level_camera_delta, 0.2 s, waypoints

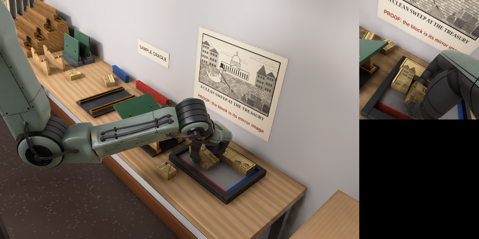R 102 606 744, -10 98 18, 75 -4 66, 28, tips 20 23 148, 20 87 150, 8 53 76, -14 51 68. Base. Camera 646, 3 55 84, 100 -5 0

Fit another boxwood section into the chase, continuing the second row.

R497505503488500489485t501510499i501490498m500500500r500500500 B500500500
